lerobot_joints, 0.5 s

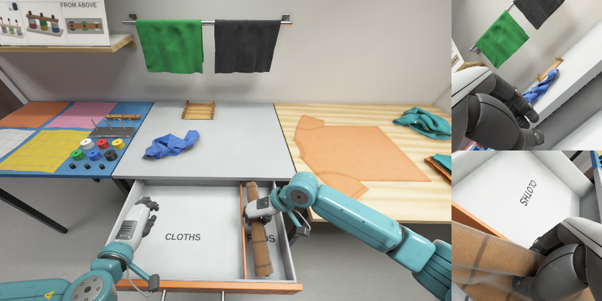R joints 43 37 -57 106 60 -66 -28, 417 -104 716, -2 -10 -99, 17 98 -11, 3, tips 15 41 123, 21 59 125, 4 58 124. L joints 38 61 -88 139 -45 -81 97, 407 208 807, 57 0 -82, -82 1 -57, 10, tips 15 -35 125, 21 -59 125, 4 -60 125. Torso joints 235. Base. Head 0 45. Camera 180 0 1291, 71 0 -71, 0 -100 0
{"right_j1.pos": 43.0, "right_j2.pos": 36.9, "right_j3.pos": -56.7, "right_j4.pos": 106.2, "right_j5.pos": 60.4, "right_j6.pos": -65.7, "right_j7.pos": -28.4, "right_grip.pos": 3, "right_thumb_x.pos": 14.8, "right_thumb_y.pos": 40.8, "right_thumb_z.pos": 122.5, "right_index_x.pos": 20.6, "right_index_y.pos": 59.4, "right_index_z.pos": 125.0, "right_middle_x.pos": 3.9, "right_middle_y.pos": 57.7, "right_middle_z.pos": 123.5, "left_j1.pos": 37.8, "left_j2.pos": 61.1, "left_j3.pos": -88.4, "left_j4.pos": 139.3, "left_j5.pos": -44.6, "left_j6.pos": -80.8, "left_j7.pos": 97.4, "left_grip.pos": 10, "left_thumb_x.pos": 14.6, "left_thumb_y.pos": -34.7, "left_thumb_z.pos": 124.7, "left_index_x.pos": 20.9, "left_index_y.pos": -59.4, "left_index_z.pos": 125.4, "left_middle_x.pos": 4.1, "left_middle_y.pos": -59.7, "left_middle_z.pos": 125.4, "t1.pos": 234.7, "forward.pos": 0.0, "left.pos": 0.0, "turn_left.pos": 0.0, "pan.pos": 0.1, "tilt.pos": 45.0}

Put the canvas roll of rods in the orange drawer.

{"right_j1.pos": 42.7, "right_j2.pos": 36.2, "right_j3.pos": -57.6, "right_j4.pos": 104.2, "right_j5.pos": 59.8, "right_j6.pos": -65.1, "right_j7.pos": -30.0, "right_grip.pos": 0, "right_thumb_x.pos": 16.2, "right_thumb_y.pos": 48.1, "right_thumb_z.pos": 120.5, "right_index_x.pos": 20.2, "right_index_y.pos": 51.6, "right_index_z.pos": 122.8, "right_middle_x.pos": 4.0, "right_middle_y.pos": 56.9, "right_middle_z.pos": 123.2, "left_j1.pos": 37.8, "left_j2.pos": 61.1, "left_j3.pos": -88.4, "left_j4.pos": 139.3, "left_j5.pos": -44.6, "left_j6.pos": -80.8, "left_j7.pos": 97.4, "left_grip.pos": 10, "left_thumb_x.pos": 14.7, "left_thumb_y.pos": -34.3, "left_thumb_z.pos": 124.8, "left_index_x.pos": 21.5, "left_index_y.pos": -59.0, "left_index_z.pos": 125.6, "left_middle_x.pos": 4.1, "left_middle_y.pos": -59.8, "left_middle_z.pos": 125.6, "t1.pos": 234.8, "forward.pos": 0.0, "left.pos": 0.0, "turn_left.pos": 0.0, "pan.pos": 0.1, "tilt.pos": 44.9}
